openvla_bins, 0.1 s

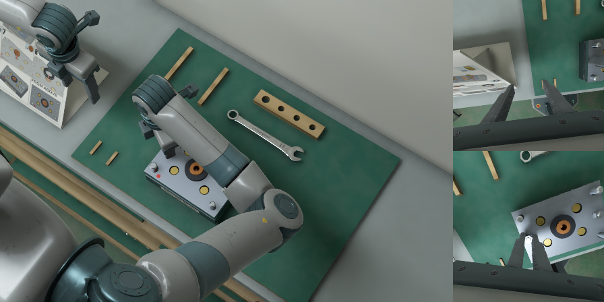R -137 -5 1728, 3 40 92, 45 81 -37, 16. L -330 -140 1692, 2 40 92, 82 51 -24, 68. Base. Camera 1658, -3 -40 -92

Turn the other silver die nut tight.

128 128 128 128 134 142 16 128 128 128 128 128 128 136 128 128 128
